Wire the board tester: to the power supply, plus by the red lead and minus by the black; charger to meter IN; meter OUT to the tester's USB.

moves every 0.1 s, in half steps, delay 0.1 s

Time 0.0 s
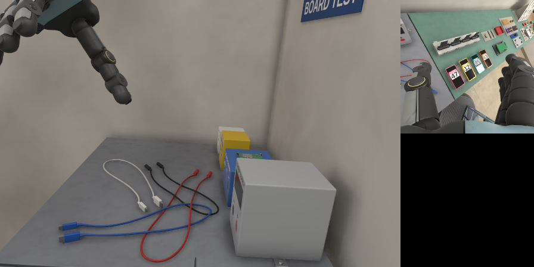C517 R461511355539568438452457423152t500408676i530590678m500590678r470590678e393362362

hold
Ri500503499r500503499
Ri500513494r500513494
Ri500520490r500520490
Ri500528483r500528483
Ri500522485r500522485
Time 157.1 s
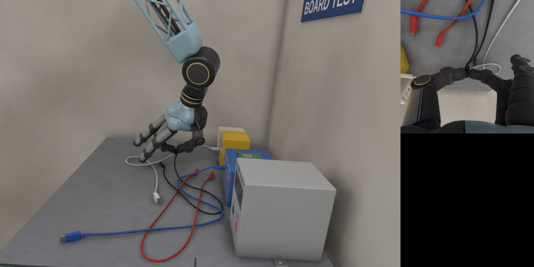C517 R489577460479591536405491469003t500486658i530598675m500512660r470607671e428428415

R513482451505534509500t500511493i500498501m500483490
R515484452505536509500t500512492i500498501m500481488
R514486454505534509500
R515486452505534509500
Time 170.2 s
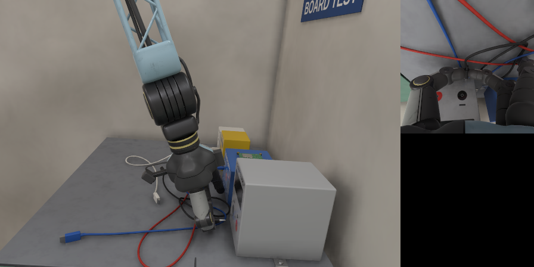C517 R513591394534594508498492600004t500485658i530609669m500511660r470607670e436423394

R490484498i500492504r500494503
R493484497506500502500i500492504r500493504
R498486493518498503500i500493504r500493504
R502488490526498504500t500513492i500494503r500494503
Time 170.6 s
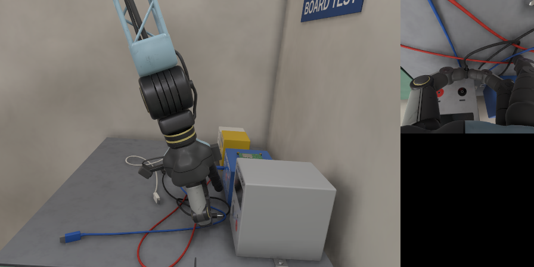C517 R512587394534594510498490599003t500485658i530600674m500511660r470601674e436419391

R502490490528498505500
R501490492528496505500
R501490492530496505500
R501492492530498506500
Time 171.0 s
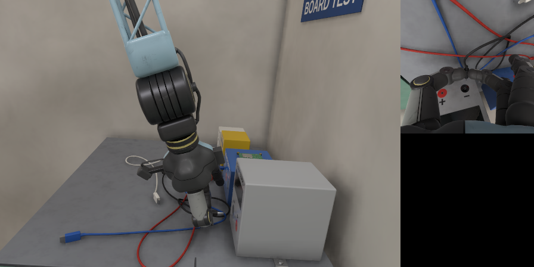C517 R512585393531590530496470595003t500485658i530595676m500511660r470596676e439419377

R501492492531498504500
R501492492531496504500
R501490492530496506500
R507492492524498505500
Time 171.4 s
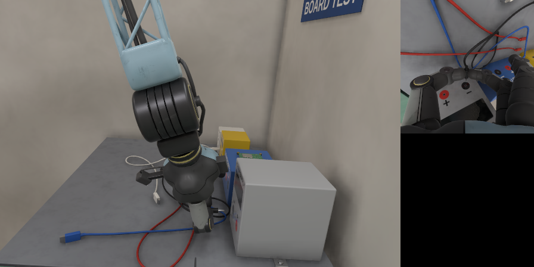C517 R512583392528582550496450586003t500485658i530595676m500511660r470596676e443422364

R516496498
R514500501
R508500501
R503500499501500498500
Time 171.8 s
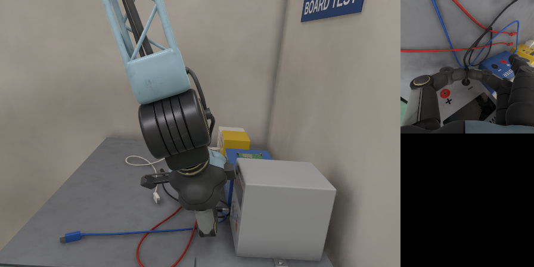C517 R514582391526579556496443582003t500485658i530595676m500511660r470596676e444424362

hold
hold
hold
R501498503501502503500
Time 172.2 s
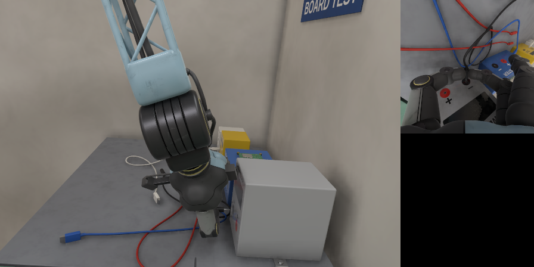C517 R515582391527578556496443582003t500485659i530595676m500511660r470596676e444425362

R505498504500504504500
R506500502499504504500
R506500502
R504500500
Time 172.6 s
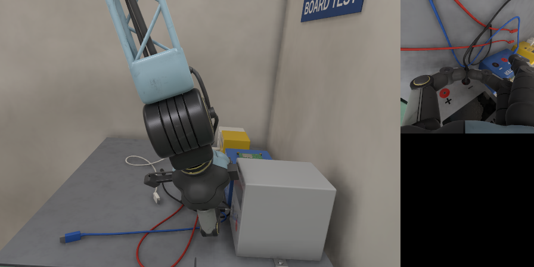C517 R516582392526579555499443582003t500485659i530595676m500511660r470596676e444425363

R504500500
hold
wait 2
R500498500
R502498501
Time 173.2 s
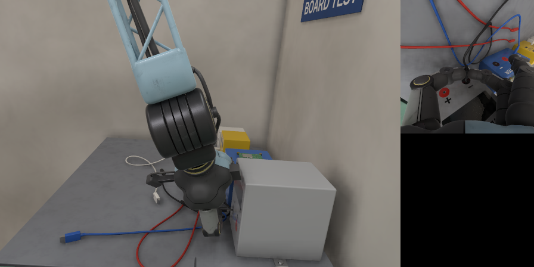C517 R516582392526579555499443582003t500485659i530595676m500511660r470596676e444425363

R504500500
hold
R502500501
hold
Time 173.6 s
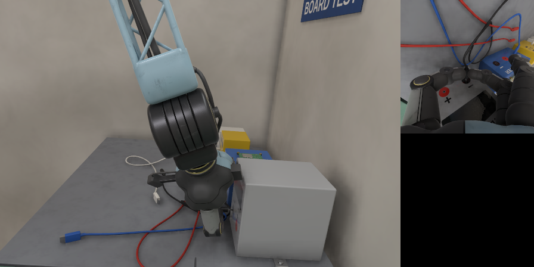C517 R517582392526579555499443582003t500485659i530595676m500511660r470596676e444425363

hold
R503498499
R504498500
hold
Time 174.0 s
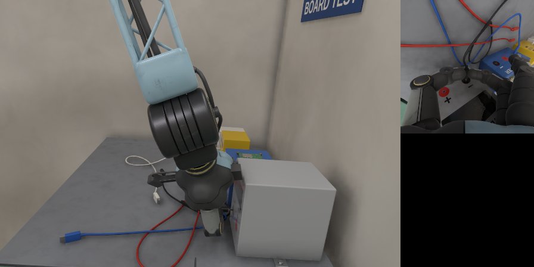C517 R517582392526579555499443582003t500485659i530595676m500511660r470596676e444425363

hold
hold
R503500499
R503502499
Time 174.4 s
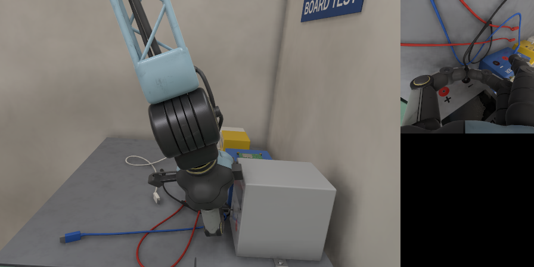C517 R517582392526579555499443582003t500485659i530595676m500511660r470596676e444425363

hold
hold
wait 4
R504500500
hold
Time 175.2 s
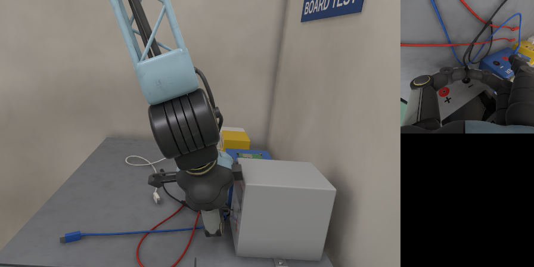C517 R517582392526579555499443582003t500485659i530595676m500511660r470596676e444426363

hold
hold
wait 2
R504498500
R507498499
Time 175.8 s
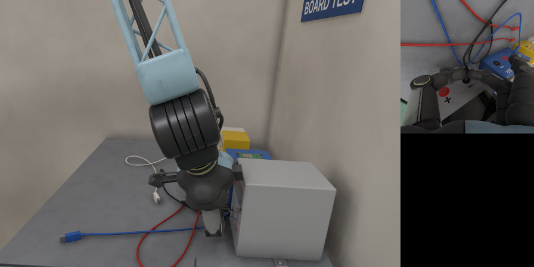C517 R517582392526579555499443582003t500485659i530595676m500511660r470596676e444426363

hold
hold
hold
R503498499
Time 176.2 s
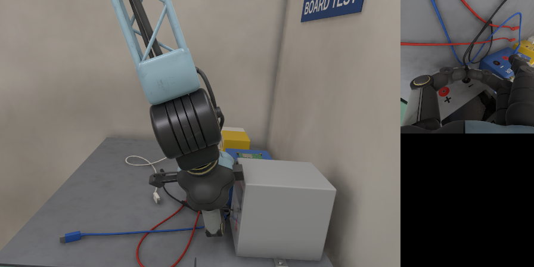C517 R518582392526579555499443582003t500485659i530595676m500511660r470596676e444426363

R498498499
hold
hold
hold
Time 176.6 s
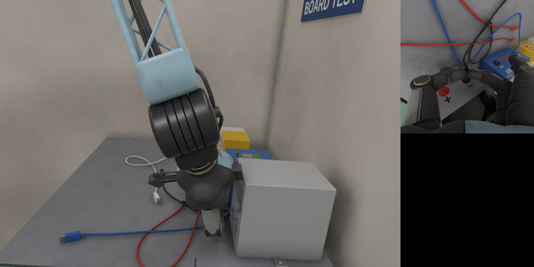C517 R517582392526579555499443582003t500485659i530595676m500511660r470596676e444425363

R500500500
R500502500
hold
R502502501
hold
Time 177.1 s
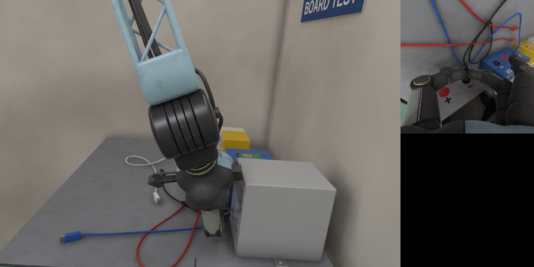C517 R517582392526579555499443582003t500485659i530595676m500511660r470596676e444426363

R504500501
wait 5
R504500500
hold
hold
R506498500
hold
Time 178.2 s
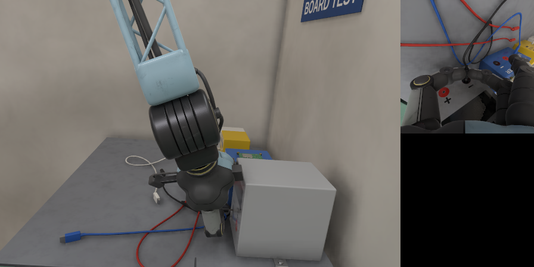C517 R518582392526579555499443582003t500485659i530595676m500511660r470596676e444426363

R506500500
hold
hold
hold
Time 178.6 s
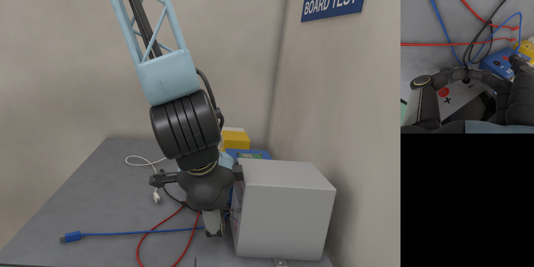C517 R518582392526579555499443582003t500485659i530595676m500511660r470596676e444426363

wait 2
R507498499
hold
R509498499
R507498499
hold
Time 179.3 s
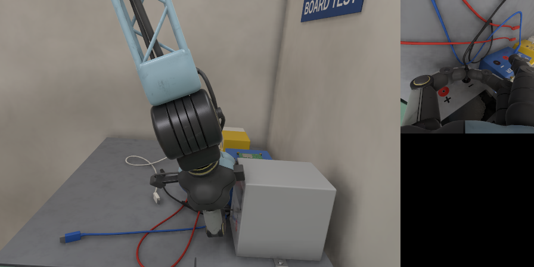C517 R518582392526579555499443582003t500485659i530595676m500511660r470596676e444426363

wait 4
R503498499
R500498500
hold
hold
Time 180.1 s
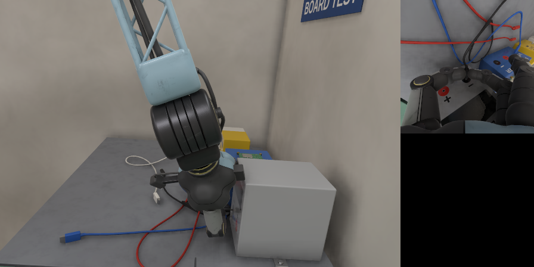C517 R518582392527579555498443582003t500485659i530595676m500511660r470596676e444426363

Rt500507496m500490495r500499500
Rt500501500m500499500r500501500
Rt500499500m500501500r500501500
hold
Rt500498500m500502500
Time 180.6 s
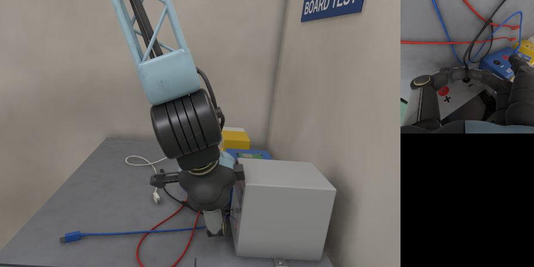C517 R518582392527579555498443582004t500485659i530595676m500511660r470596676e444426363

Rt500498500m500502500
Rt500495500m500505500r500499500
Rm500504500
hold
hold
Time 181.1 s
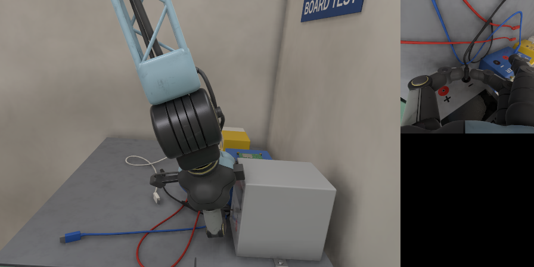C517 R518582392527579555499443582013t500480659i530595676m500516660r470595676e444426363

hold
hold
R496500499r500501499
R492500499502502501500
R490502503504508491500
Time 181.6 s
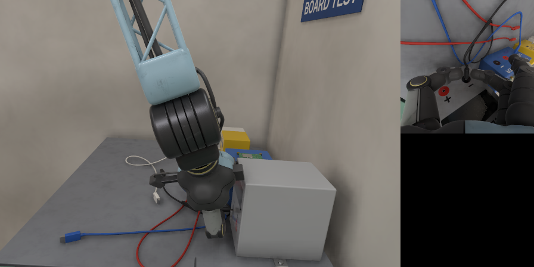C517 R518582392527579555499443582014t500479659i530595676m500517660r470595676e444425363

R491504505504512480500i500507497r500507497
R492506503504516478500t500501500i500516491r500518491e501496460
R492504503504516478500i500517490r500520488e503502460
R492506503503516475500t500502499i500516490r500516489
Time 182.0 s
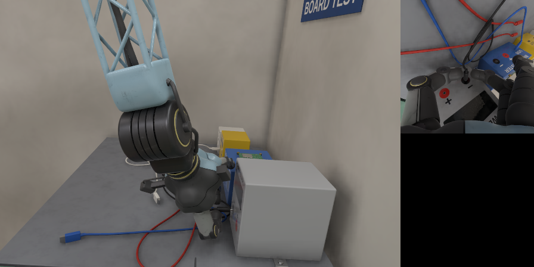C517 R516583393544572554499441581014t500479659i530608669m500517660r470613667e444425356

R493506506503516475500i500513491r500506495
R497504503502512484500i500511491r500506495e504512517
Ri500507494
Rr500507495
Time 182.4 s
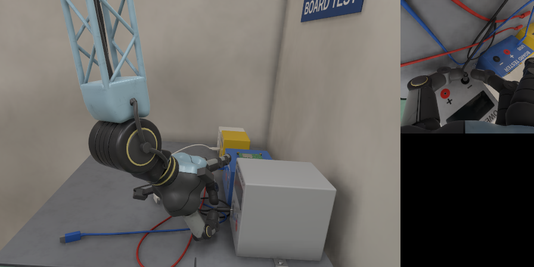C517 R516584393556566550498440580013t500481658i530621660m500517660r470615665e445426358

Ri500502498r500505496
Ri500501499r500505496
Rr500506495
hold
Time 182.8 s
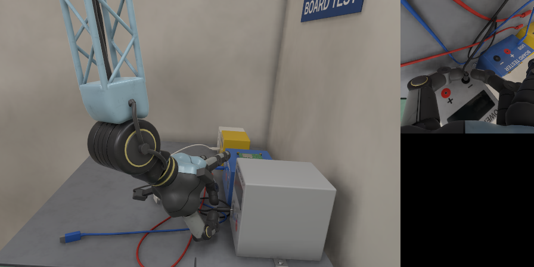C517 R516584393556565550498440580013t500481658i530624657m500517660r470621660e445427358

R500502500
hold
R501502498
hold
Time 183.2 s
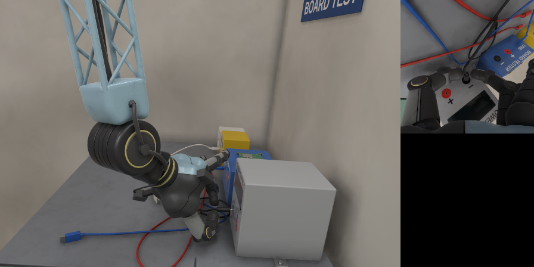C517 R516584393556565550498440580013t500481658i530624657m500517660r470624658e445427358

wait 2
Rt500503500m500497500
Rt500505500m500495500
Rm500495500
Rt500504500m500495500
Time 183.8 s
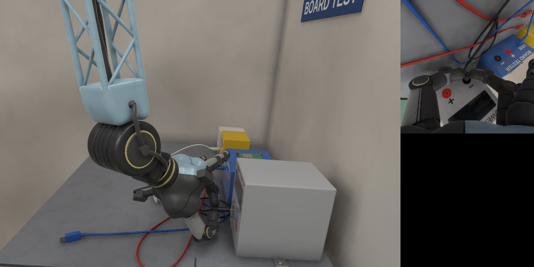C517 R516584393556565550498440580005t500484658i530624657m500513660r470624658e445427358

Rt500504500m500499500
Rt500504500
Rt500504500
Rt500500499m500496498
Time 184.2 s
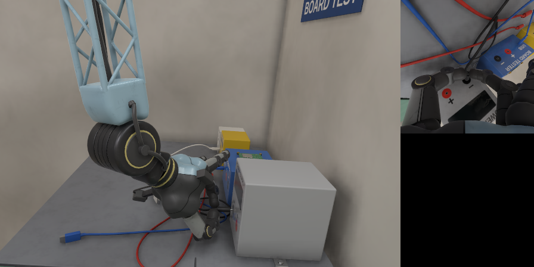C517 R516584393556565550498440580003t500487658i530624657m500514661r470624658e445427358

Rt500502498i500497503m500492496r500499501
Rt500504496i500493506m500489494r500495504
Rt500506497i500493506m500489494r500491507
Ri500492506r500492507
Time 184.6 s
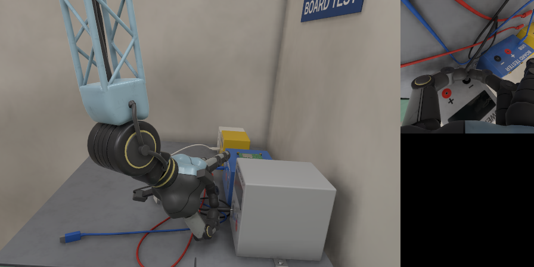C517 R516584393556565550498440580002t500487658i530619662m500512660r470618662e445427358

Ri500492506r500492506
Ri500492506r500492505
Ri500492505r500492505
Ri500492505m500489494r500492505
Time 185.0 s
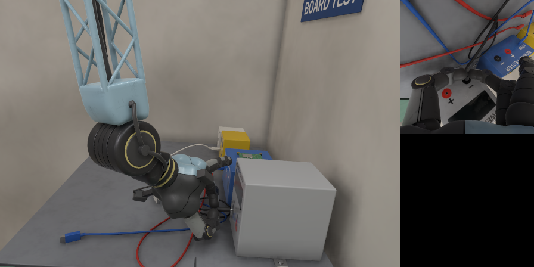C517 R516584393556565550498440580002t500487658i530610668m500512660r470608669e445427358

Ri500492505r500492505
R502500501t500506496i500492505m500488493r500493504
R504498500i500493504
R506498500i500496502r500497501
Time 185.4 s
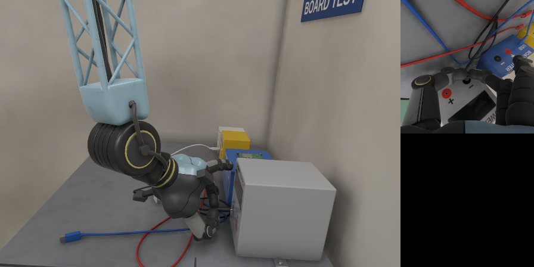C517 R516584393556566550498440580002t500487658i530600674m500512660r470600674e445427358

R508498501i500498501r500497501
R511498500
R513498501i500498501r500496501
R513498501
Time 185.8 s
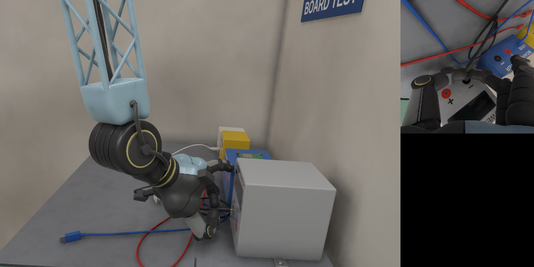C517 R516584393556566551498440580002t500487657i530598675m500511660r470597675e445427358

R515498500
R517498500
R517496500
R517496500
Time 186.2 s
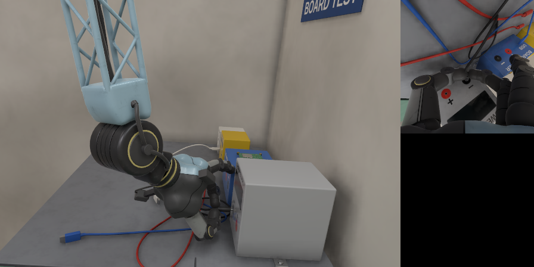C517 R517584393556566550498440580002t500487657i530597676m500511659r470594676e445427358

hold
hold
hold
R516496498t500508496m500486493
R519496497t500509495m500485492
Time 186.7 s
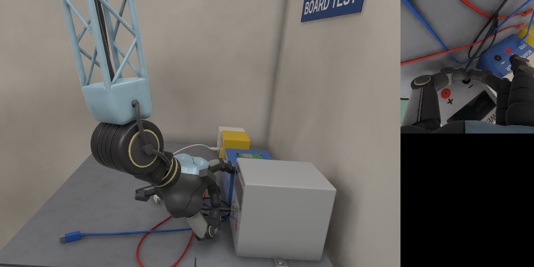C517 R517584393556566550498440580001t500486657i530597676m500511659r470594676e445427358

R521496496
hold
R518498498
hold
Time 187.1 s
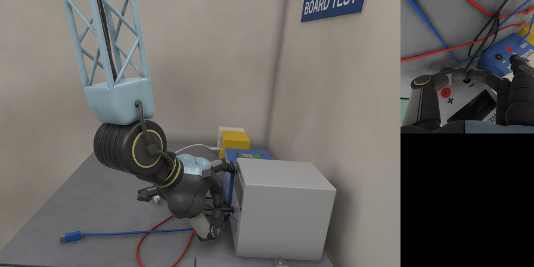C517 R518584393556566551498440580001t500487657i530597676m500511659r470594676e445428358

hold
R518498498
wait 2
R511496500
R504496500
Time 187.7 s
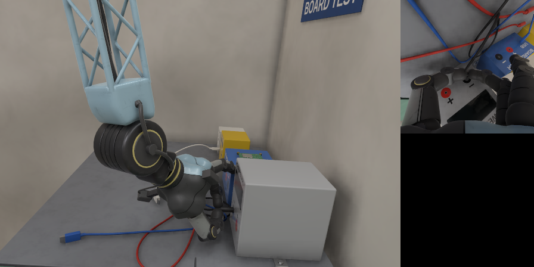C517 R518584393556566551498440580001t500487657i530597676m500511659r470594676e445428358

R500498500
R496498500
R494498500
R492498499t500506497i500499500m500489495r500500501
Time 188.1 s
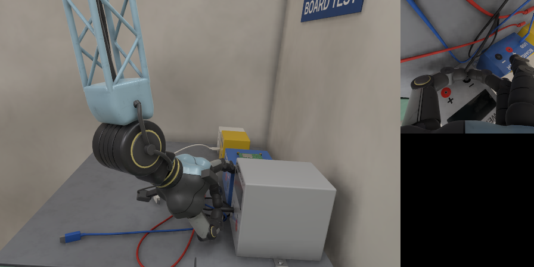C517 R518584393556565551498440580001t500486657i530597676m500511660r470594676e445427358

Rt500507496m500488493
R492500499t500509495i500499500m500486492
Rt500510494i500498500m500485490
Ri500499500
